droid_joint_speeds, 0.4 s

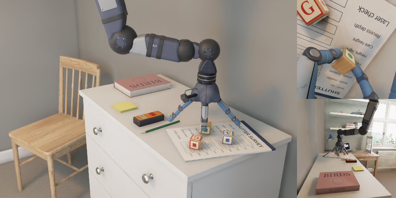R joints 12 9 83 0 -92 -90, 345 -73 44, 0 0 -100, 21 98 0, 30, tips 0 -22 147, 111 0 132, 0 24 146, -111 0 133. Torso joints 672. Base. Camera 69 -1095 556, 8 92 -38, 100 -9 0

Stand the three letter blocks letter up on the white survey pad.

[-0.01, -0.01, 0.23, 0.06, -0.22, -0.05, 0.90, 0.000, 0.000, 0.000, -0.013, 0.000, 0.008, 0.000, 0.000, 0.000, 0.003, 0.000, 0.003, 0.000, 0.000, 0.000, 0.000]
